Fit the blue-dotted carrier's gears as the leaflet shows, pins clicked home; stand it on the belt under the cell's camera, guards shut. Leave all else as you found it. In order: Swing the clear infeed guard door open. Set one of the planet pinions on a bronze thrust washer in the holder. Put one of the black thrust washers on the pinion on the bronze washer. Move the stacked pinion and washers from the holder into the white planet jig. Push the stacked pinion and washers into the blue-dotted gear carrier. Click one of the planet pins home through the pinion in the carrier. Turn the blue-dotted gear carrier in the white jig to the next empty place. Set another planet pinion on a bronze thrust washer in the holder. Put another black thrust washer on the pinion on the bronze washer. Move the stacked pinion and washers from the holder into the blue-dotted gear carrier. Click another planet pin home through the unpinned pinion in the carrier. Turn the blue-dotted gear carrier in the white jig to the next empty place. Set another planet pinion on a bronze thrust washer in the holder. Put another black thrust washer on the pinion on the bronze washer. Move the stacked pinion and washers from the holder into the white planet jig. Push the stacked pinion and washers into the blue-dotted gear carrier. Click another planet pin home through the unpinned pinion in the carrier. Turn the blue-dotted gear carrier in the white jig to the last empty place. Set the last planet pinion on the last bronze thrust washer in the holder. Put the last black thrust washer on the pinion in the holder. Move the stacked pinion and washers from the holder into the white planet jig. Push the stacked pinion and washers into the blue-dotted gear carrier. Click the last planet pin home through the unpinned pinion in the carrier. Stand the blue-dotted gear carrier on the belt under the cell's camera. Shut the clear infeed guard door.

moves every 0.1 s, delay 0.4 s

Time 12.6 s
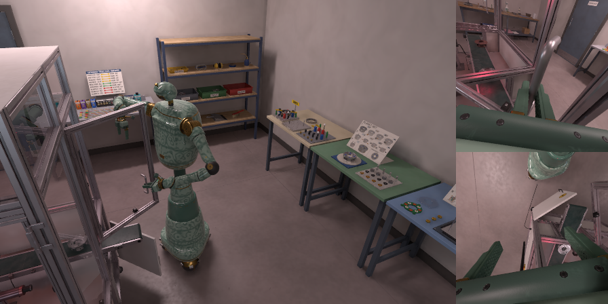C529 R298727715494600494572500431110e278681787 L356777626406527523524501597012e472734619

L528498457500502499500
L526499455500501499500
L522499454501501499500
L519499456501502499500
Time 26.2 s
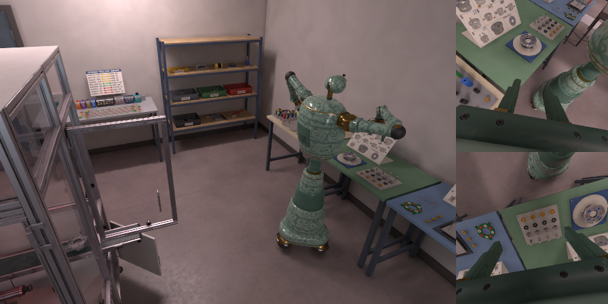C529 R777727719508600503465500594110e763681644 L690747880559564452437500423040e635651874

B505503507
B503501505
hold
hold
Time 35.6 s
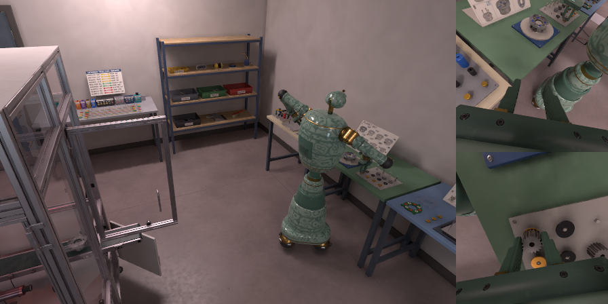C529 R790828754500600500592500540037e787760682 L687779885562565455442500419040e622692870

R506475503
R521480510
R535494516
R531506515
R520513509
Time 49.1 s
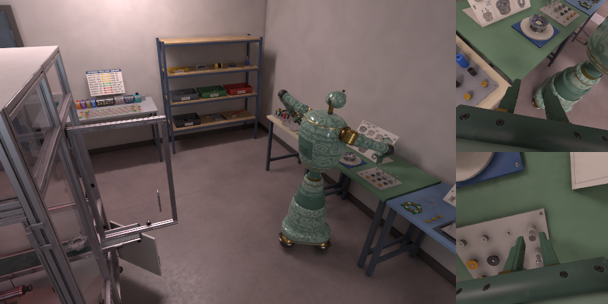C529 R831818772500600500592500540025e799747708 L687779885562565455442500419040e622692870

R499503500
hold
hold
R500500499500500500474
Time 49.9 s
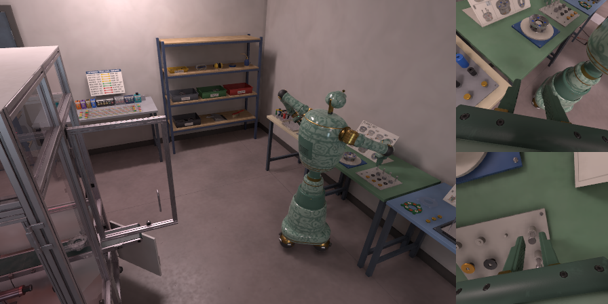C529 R831822772500600500592500540025e798749709 L687779885562565455442500419040e622692870

R500487500e501497498
R499476501
R491474507
R482477515
R472483523
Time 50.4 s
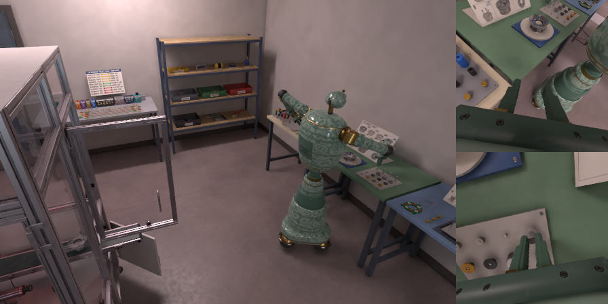C529 R831822771500600500592500540012e798749709 L687779885562565455442500419040e622692870

R464487530
R461489533
R460490533
R460493533
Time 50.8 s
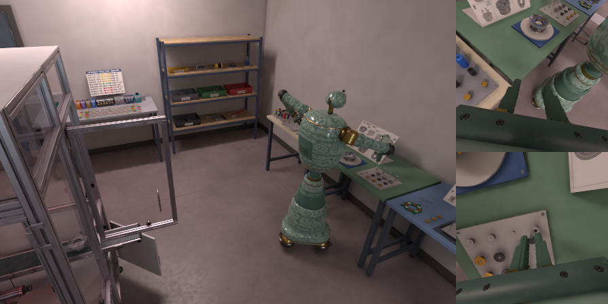C529 R827812774500600500592500540012e800745708 L687779885562565455442500419040e622692870

R460495534e495506530
R460497533
R461500532500500500500
R468504526
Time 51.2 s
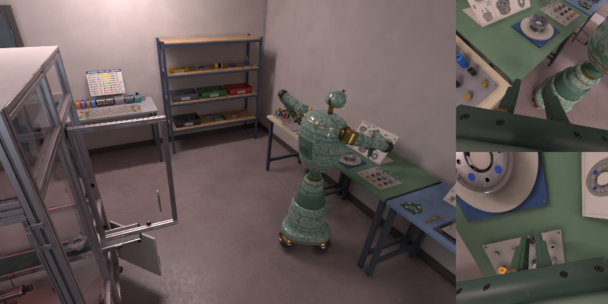C529 R811807788500600500592500539012e800744716 L687779885562565455442500419040e622692870

R477507519
R489505509
R497501502
hold
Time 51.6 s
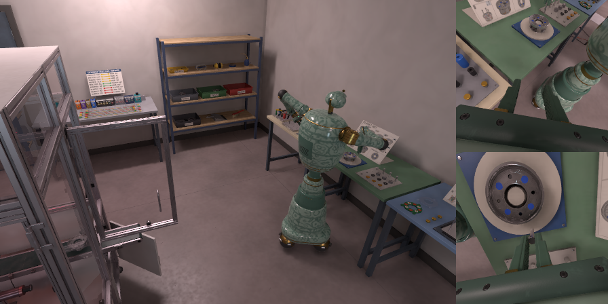C529 R794805802500600500592500539012e797746729 L687779885562565455442500419040e622692870

hold
R500504499
R501508498
R501510498
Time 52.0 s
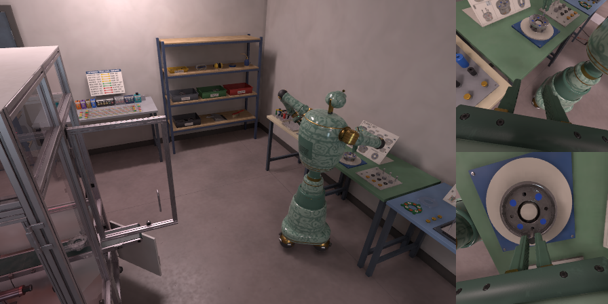C529 R788807807500600500592500539012e795748735 L687779885562565455442500419040e622692870

R501511499
R500512500
R500513500
R500513500
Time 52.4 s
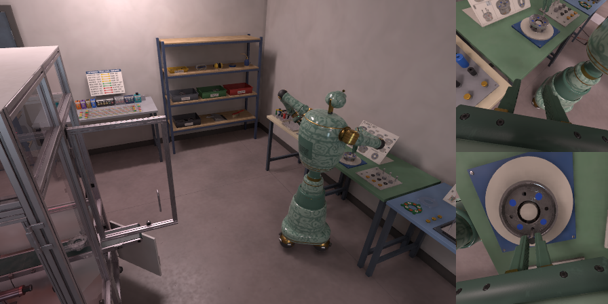C529 R788809807500600500592500539012e795749734 L687779885562565455442500419040e622692870

R500511500
hold
hold
R499504500
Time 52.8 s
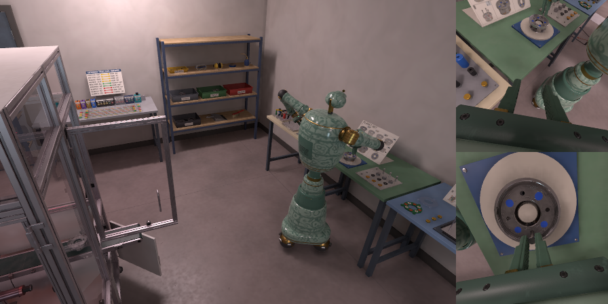C529 R788814807500600500592500539012e794751734 L687779885562565455442500419040e622692870

R498505501
R498507502
R498509502
R498511502
R499512501
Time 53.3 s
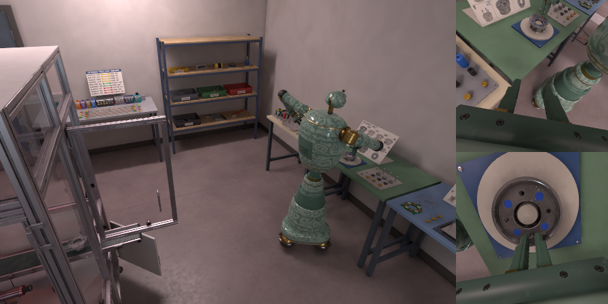C529 R788816807500600500592500539012e793752734 L687779885562565455442500419040e622692870

R499512500
R499512500e499502501
R499511500
R499510500
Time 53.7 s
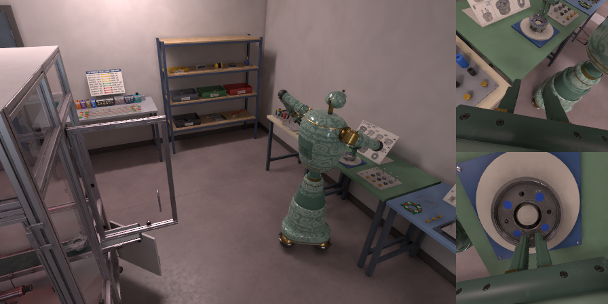C529 R788818807501600500592499539013e793753735 L687779885562565455442500419040e622692870

hold
hold
hold
R498503501
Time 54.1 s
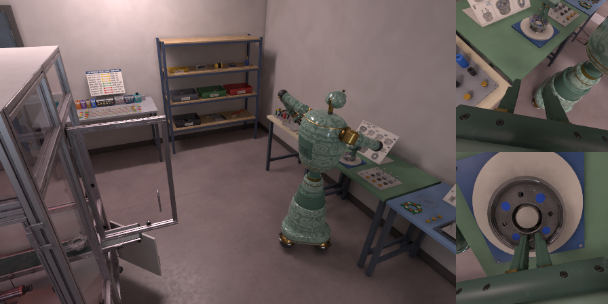C529 R788821807500600500592500539012e792753735 L687779885562565455442500419040e622692870

R498501502500500500510
R498501502500500500508
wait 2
R499500500
R499498500
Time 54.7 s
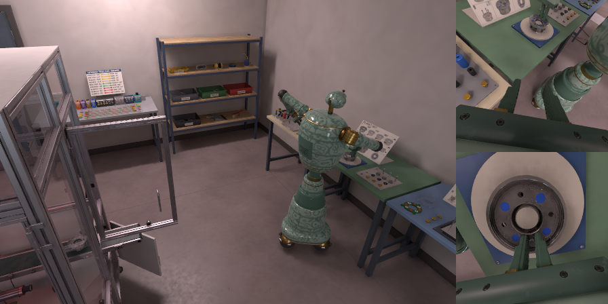C529 R788821807500600500592500539020e792754735 L687779885562565455442500419040e622692870

R499495500
R500495500
hold
hold
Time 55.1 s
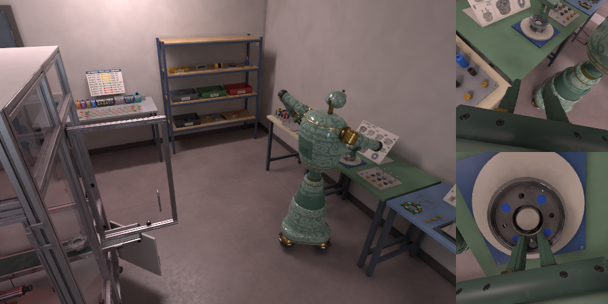C529 R787821807500600500592500539020e792754736 L687779885562565455442500419040e622692870

R500500500500500500480
hold
hold
hold
hold
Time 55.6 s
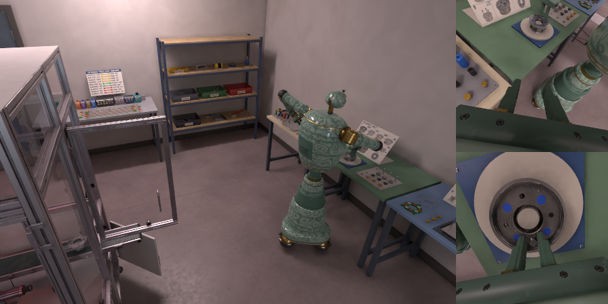C529 R787820808500600500592500539020e792753736 L687779885562565455442500419040e622692870

R500501500
R500503500
R500505500
R500506499
R499508499
R499508499
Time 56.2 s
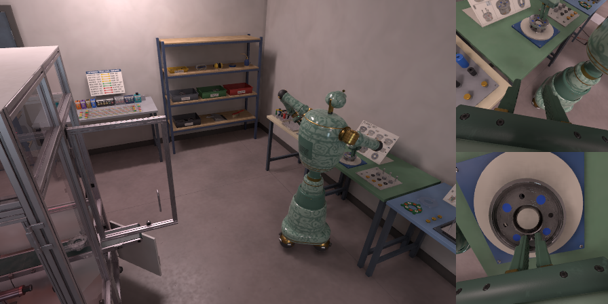C529 R787820808500600500592500539012e792753736 L687779885562565455442500419040e622692870

hold
hold
hold
R499503501
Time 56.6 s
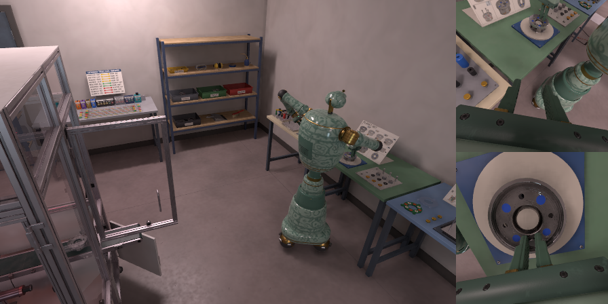C529 R787821808501600500592499539012e792753736 L687779885562565455442500419040e622692870

R498499502
R498499502500500501500
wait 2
R498499501501500500510
R498499501501500500507
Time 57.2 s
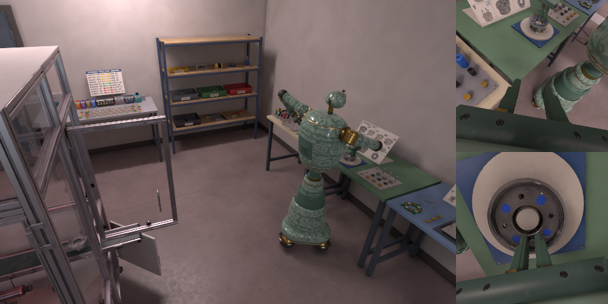C529 R787821808501600500592499539012e792753736 L687779885562565455442500419040e622692870

R499499501
hold
R500499500
R500494501500497500500
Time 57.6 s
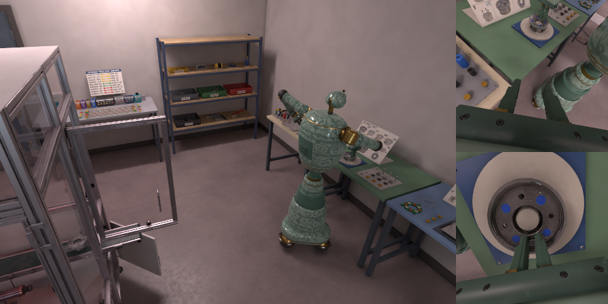C529 R787821808500600500592500539020e792753736 L687779885562565455442500419040e622692870

R499489502500494500500
R498492505500489500500
R497498507500486500500
R497500508500484500500
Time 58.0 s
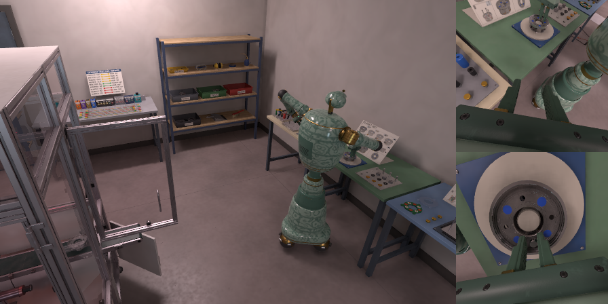C529 R787820808500600500592500540019e792753736 L687779885562565455442500419040e622692870

R497500508500483500500
R497501507500483500500
R496502508500483500500
R496501508500484501500
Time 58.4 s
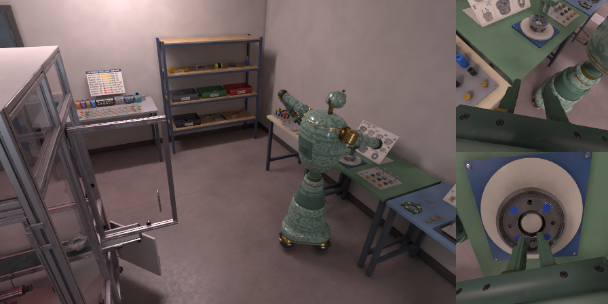C529 R786818811500600500584500555019e792750739 L687779885562565455442500419040e622692870

R497501507500485500500
R498500504500491500500
hold
hold
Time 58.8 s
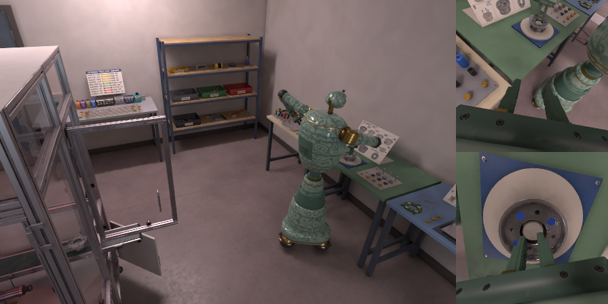C529 R785819814500600500567500574019e791749743 L687779885562565455442500419040e622692870

hold
R501506499
R502512498
R501511498
R500506499500500500521
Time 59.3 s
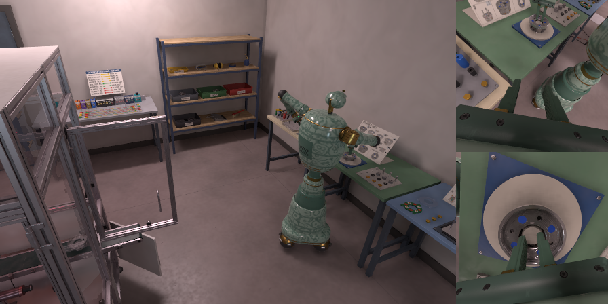C529 R784819816500600500558500581019e790748745 L687779885562565455442500419040e622692870

hold
R500501500500501500500
hold
R500501500500501500500
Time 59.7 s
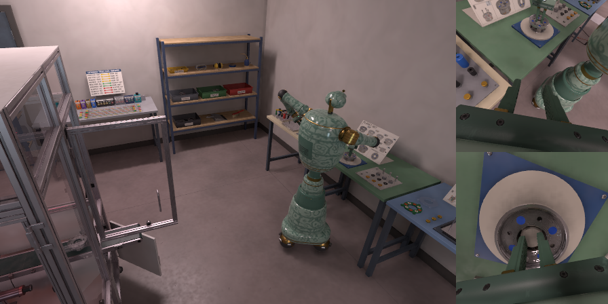C529 R784822815500600500558500581019e790750745 L687779885562565455442500419040e622692870

R500501500500502500500
R500501500500503500500
R500501500500510500500
R500501500500518500500e498508497
R500501500500525500500
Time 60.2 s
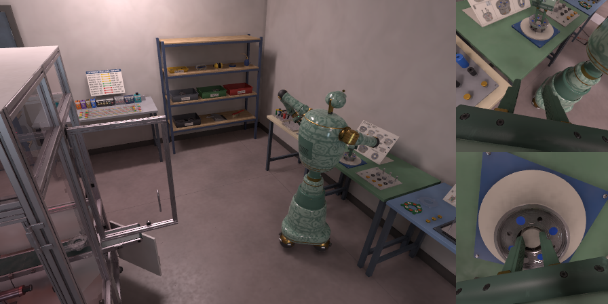C529 R784823815500600500559500581026e790750745 L687779885562565455442500419040e622692870

R500501500500529500500
R500501499500531500500
R500500499500531500500
R500500500500531500500
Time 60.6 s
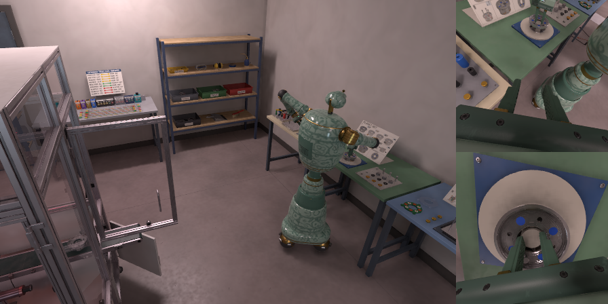C529 R784823815500600500572500569026e789751744 L687779885562565455442500419040e622692870

R501500499500530500500e499502499
R501500499500530500500
R500500499499530500500e500500500
R500500499499530500500e501498501
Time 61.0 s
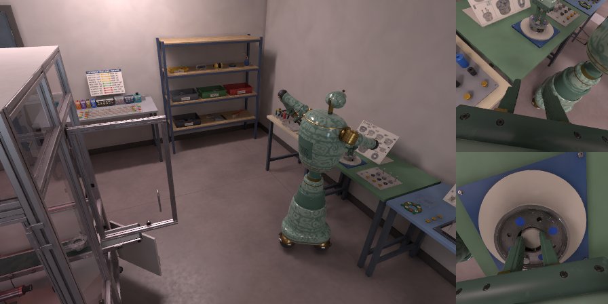C529 R784823815500600500595500531026e788754744 L687779885562565455442500419040e622692870

R500500499500530500500
R501500500500530500500e499501500
R500500500500530500500
R499500499500525500500e500500501
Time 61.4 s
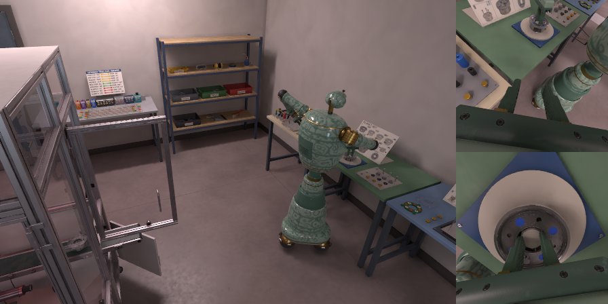C529 R784823815500600500599500487026e788755743 L687779885562565455442500419040e622692870

R500500500500518500490
R500500500499510500490
R499500500500504500500
hold
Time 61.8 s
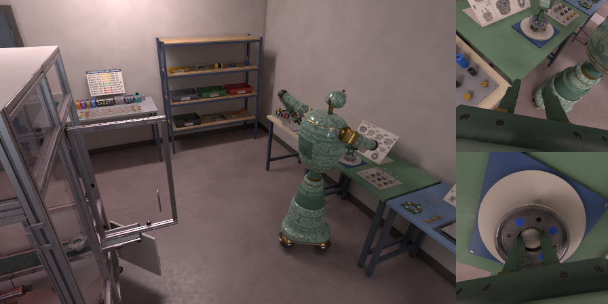C529 R784823815500600500584500446026e788755743 L687779885562565455442500419040e622692870

hold
hold
R501486499500500500503
R502474496500499500505
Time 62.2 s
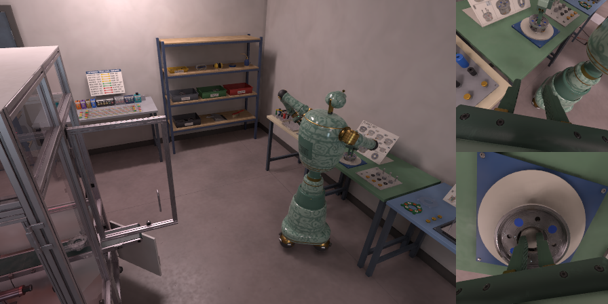C529 R784823815500600500577500436016e788755743 L687779885562565455442500419040e622692870

R509477485500493500500
R515489474500486500504
R520497466500483501500
R522500464500482500503
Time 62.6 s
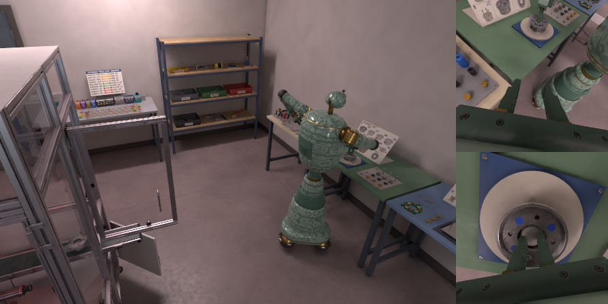C529 R785819815500600500577500436021e789754743 L687779885562565455442500419040e622692870

R522502463499482500500
R522502462499482500503
R522501463500482501500
R521502463500482501503
